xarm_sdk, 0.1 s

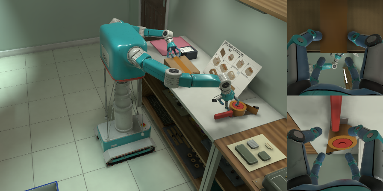R 468 -704 117, 43 -2 -90, 67 68 30, 67, tips 0 -40 123, 40 0 123, 0 40 123, -40 0 123. L 444 -40 102, -6 -82 -58, 74 35 -58, 66, tips 0 40 123, 40 0 123, 0 -39 124, -40 0 123. Base. Camera -514 -1600 1112, 32 72 -61, 92 -39 2
right.set_servo_cartesian([467.5, -704.2, 117.2, 161.7, 17.7, 130.0])
right.set_gripper_position(449)
right.move_thumb(0.0, -40.0, 122.8)
right.move_index(39.7, 0.0, 122.9)
right.move_middle(0.0, 39.9, 122.9)
right.move_ring(-39.8, 0.0, 123.3)
left.set_servo_cartesian([443.6, -39.7, 101.8, -134.9, 35.3, 145.6])
left.set_gripper_position(443)
left.move_thumb(0.0, 39.7, 123.1)
left.move_index(39.8, 0.0, 123.3)
left.move_middle(0.0, -39.4, 123.6)
left.move_ring(-39.5, 0.0, 123.5)
base.move(0.0, 0.0, 0.0)

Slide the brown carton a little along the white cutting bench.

right.set_servo_cartesian([467.5, -704.2, 117.1, 161.7, 17.6, 130.0])
right.set_gripper_position(447)
right.move_thumb(0.0, -40.3, 122.9)
right.move_index(39.3, 0.0, 122.8)
right.move_middle(0.0, 40.1, 123.0)
right.move_ring(-40.0, 0.0, 123.5)
left.set_servo_cartesian([443.8, -39.4, 106.6, -134.8, 35.4, 145.7])
left.set_gripper_position(448)
left.move_thumb(0.0, 39.7, 123.8)
left.move_index(39.1, 0.0, 123.3)
left.move_middle(0.0, -39.9, 123.9)
left.move_ring(-40.2, 0.0, 123.7)
